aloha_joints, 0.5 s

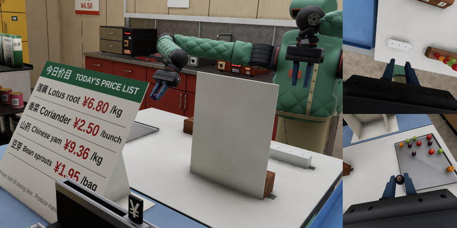R joints 112 77 -113 119 54 -59 -118, 775 -494 160, 70 -11 -70, -16 -99 0, 23. L joints 107 34 -90 101 -74 96 -121, 745 58 289, 0 0 -100, -16 -99 0, 28. Torso joints 611. Base. Camera 1923 207 476, -84 -46 -28, -49 87 5
[1.872, 0.586, -1.576, 1.771, -1.299, 1.672, -2.108, 0.25, 1.952, 1.350, -1.973, 2.074, 0.944, -1.038, -2.067, 0.20, 0.611, 0.000, 0.000, 0.000]

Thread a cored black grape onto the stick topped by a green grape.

[1.873, 0.586, -1.575, 1.771, -1.299, 1.672, -2.108, 0.25, 2.060, 1.301, -1.894, 2.184, 1.065, -1.210, -2.035, 0.18, 0.610, 0.000, 0.000, 0.000]
